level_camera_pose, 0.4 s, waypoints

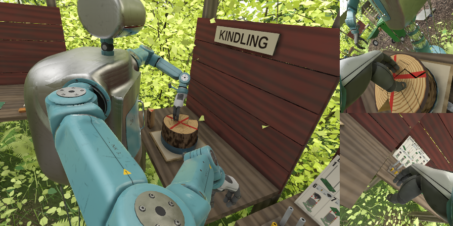R 201 509 395, 0 100 -2, 96 0 28, 39, tips 15 20 125, 21 74 126, 4 73 125. L 80 517 964, -1 100 1, 16 -1 99, 42, tips 15 -17 124, 21 -74 126, 4 -74 126. Base. Camera 1487, 4 46 89, 100 -8 0
R550627349500600498596500528039t500500500i500500500m500500500 L520629491499600501516499599042t500500500i500500500m500500500 B500500500

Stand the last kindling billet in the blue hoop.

R550627349501600498596500529039 L520627491499600501516499599047t500502500i500497500m500497500
